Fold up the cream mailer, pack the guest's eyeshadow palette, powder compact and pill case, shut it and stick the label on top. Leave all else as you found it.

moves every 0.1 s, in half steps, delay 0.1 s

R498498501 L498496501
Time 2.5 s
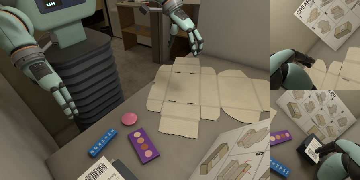C539 R447564322500600500567500425081t513490603i518589604m503590605e400573378 L531559368500600500433500575080t513510603i518411604m503410605e535530457

L494498500
L483504490499506498500e487524489
L465510478497512497500e467558476
L449516472497514495500e445584465
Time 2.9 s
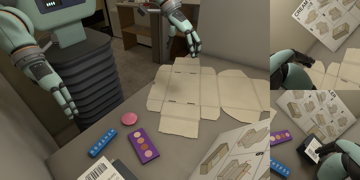C539 R447564322500600500567500425081t513490603i518589604m503590605e400573378 L528561366501600499437501578080t513510603i518411604m503410605e531536454

L441520472497512497500e423600461
L445522480498506499500e405602463
L457524493500502500500e399590471
L468524503502498501500e407570479
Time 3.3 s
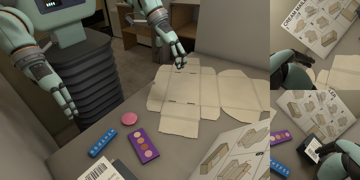C539 R447564322500600500567500425081t513490603i518589604m503590605e400573378 L517566361501600498442502581080t513510603i518411604m503410605e512557446

R499496502 L479518508503496503500e430544486
L489510507e463520493
hold
L498498501501500498500
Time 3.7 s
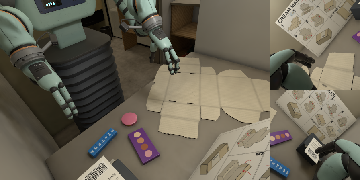C539 R447564322500600500567500425081t513490603i518589604m503590605e400573378 L514569362499600500440500580080t513510603i518411604m503410605e502563445

hold
hold
L499496502
hold
L499494504
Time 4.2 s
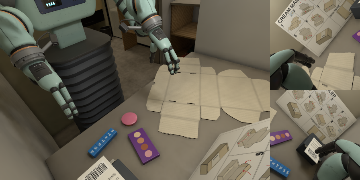C539 R447564322500600500567500425081t513490603i518589604m503590605e400573378 L514569362500600500440500580080t513510603i518411604m503410605e502563444

hold
L497496503
hold
L498496501
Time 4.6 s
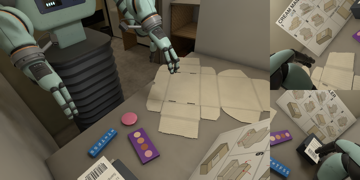C539 R447564322500600500567500425081t513490603i518589604m503590605e400573378 L514569362500600500440500580080t513510603i518411604m503410605e502563444

hold
B499505502
B497516507
B495530514
B492542519
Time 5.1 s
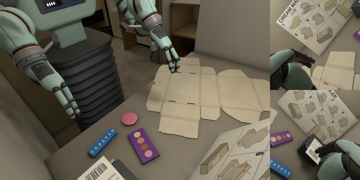C539 R450565325500600501568500426081t513490603i518589604m503590605e406573383 L516569366501600501439500579080t513510603i518411604m503410605e507563452

B490551523
B489556526
B489556526
L493496498500500500500 B490553524
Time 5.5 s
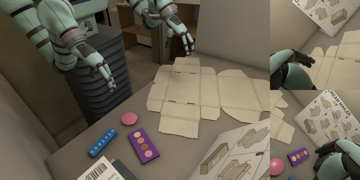C539 R474564349500600500573500432081t513490603i518589604m503590605e424573402 L537569395500600500433500575080t513510603i518411604m503410605e519563478

B491546521
B493535516
B496522510
B498509504
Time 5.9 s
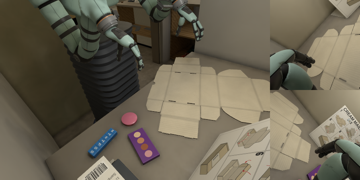C539 R490564368500600500577500436081t513490603i518589604m503590605e435573415 L550569417500600500429500571080t513510603i518411604m503410605e526563496

hold
hold
hold
hold
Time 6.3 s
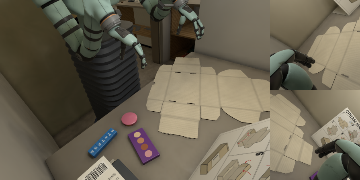C539 R490565367500600500577500436081t513490603i518589604m503590605e435573416 L550569417500600500429500570080t513510603i518411604m503410605e527563497

hold
hold
L498498501
hold
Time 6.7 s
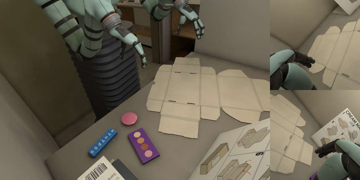C539 R490564368500600500577500436081t513490603i518589604m503590605e435573416 L550569418500600500429500570080t513510603i518411604m503410605e527563497

hold
hold
R511492503498498499500e496500485
R538486504497494495500e490496455
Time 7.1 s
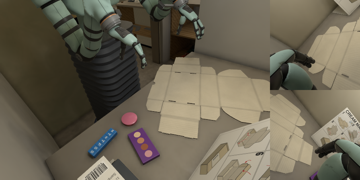C539 R490564367500600500577500436081t513490603i518589604m503590605e435573414 L550569417500600500429500570080t513510603i518411604m503410605e527563497

R561486504495490491500e483490422
R570492506496486493500e474482397
R563508504499488498500e469468384
R545524498504494501500e466458387
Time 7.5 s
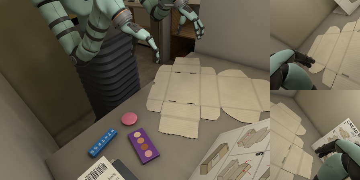C539 R504563369504600497582495443081t513490603i518589604m503590605e431569394 L550569417500600500429500570080t513510603i518411604m503410605e527563497

R525532491505500505500e466458405
R508526490505504505500e477466436
R500512494e485480467
R498500501502500499500
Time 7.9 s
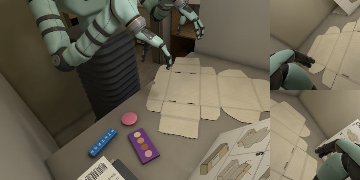C539 R509569367500600500582500442081t513490603i518589604m503590605e426562380 L550569417500600500429500570080t513510603i518411604m503410605e527563497

hold
hold
hold
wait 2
R499496502
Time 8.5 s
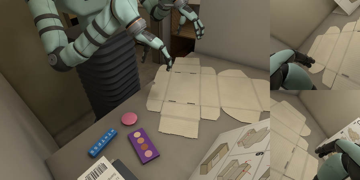C539 R509569367500600500582500443081t513490603i518589604m503590605e425562379 L550569417500600500429500570080t513510603i518411604m503410605e527563497

hold
R499494502
R499496502
hold
R501502498 L502502506
R519522470501492502500 L518530522506500498500
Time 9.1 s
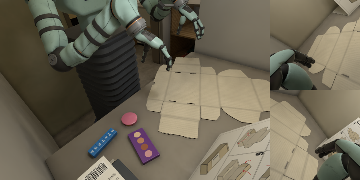C539 R509569367500600500582500443081t513490603i518589604m503590605e425561379 L550569417500600500429500570080t513510603i518411604m503410605e527563497

R538544440502484506500 L536560540512502499500
R546552425503482505500 L545572546513502501500
R548554423503480505500 L546574548512502499500
R546554424501480504500 L544574548514502498500
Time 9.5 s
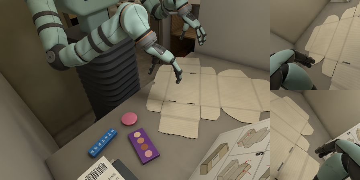C539 R518579354495600502588505453081t513490603i518589604m503590605e430555373 L558583426500600508430494571080t513510603i518411604m503410605e529564508

R546552425501482504500 L542568547512502499500
R546552424501482504500 L525538531508500498500
R543550428501482504500 L505510511502500499500
R525528456500490500500 L498498501
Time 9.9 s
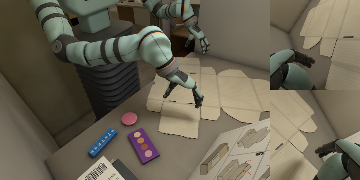C539 R528592337490599504594511466081t513490603i518589604m503590605e446544371 L565594434501599516430489571080t513510603i518411604m503410605e530564514

R507506488
hold
hold
R496496501
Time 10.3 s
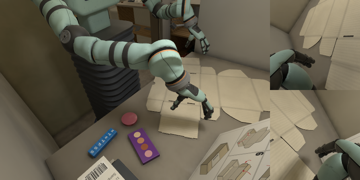C539 R530595333490599504594511469081t513490603i518589604m503590605e447542371 L565594434501599516430490571080t513510603i518411604m503410605e530564514

hold
L500498500
L500498500
L500498500
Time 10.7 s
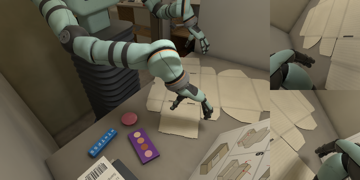C539 R530595333490599503594510469081t513490603i518589604m503590605e447542371 L565595433501599516430490571080t513510603i518411604m503410605e530564514

hold
hold
R496526501 L498526501
R496554501 L498554501
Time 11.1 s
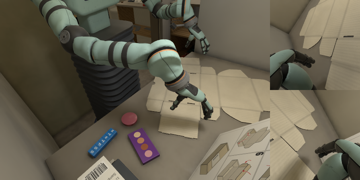C539 R530597333490599503594510469081t513490603i518589604m503590605e448543372 L566597433501599516430490571080t513510603i518411604m503410605e530564514

R499550502 L498552501
R499536502 L499538502
R499526502 L499526502
R497516503 L499518502
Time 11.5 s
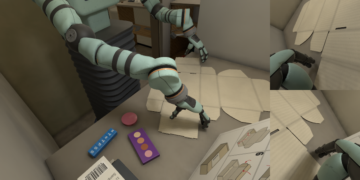C539 R530607333490599504594510469081t513490603i518589604m503590605e452542374 L566607433501599516430489571080t513510603i518411604m503410605e528565514

R497506503 L498508501
hold
L500502500
R498504501
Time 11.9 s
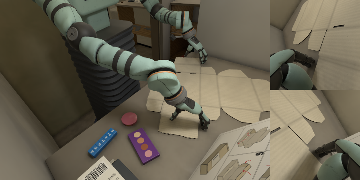C539 R530608333491600503594509469081t513490603i518589604m503590605e452542375 L566608433502599515430490571080t513510603i518411604m503410605e528565514

hold
Rm500500501
R495504503 L498502501m501500501
R490504503 L492502502
R485506504 L486502504
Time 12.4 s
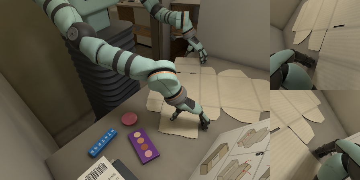C539 R530608333492600503595509469081t513490603i518589604m503590605e451543375 L565608433502599515430491571080t513510603i518411604m503410605e528565515

R481506507 L488504503
R480506512501504504500 L495502503m502503501
R477504516501506504500m500493502 L498502507m503505501
R471504524503510503500m501491503 L503502510m503506501
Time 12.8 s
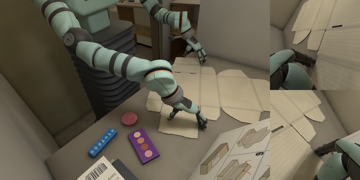C539 R528608335492600502594508467081t513490603i518589604m503596604e445548374 L564608434502599515430491571080t513510603i518411604m502407605e527566516

R463504533503512503500m501490503 L505502511
R457504539503514505500m501489503 L507502512m501508502
R450504545503518505500m500489502 L509502512m499508502e512492505
R448506547503520503500 L509502510m499507502
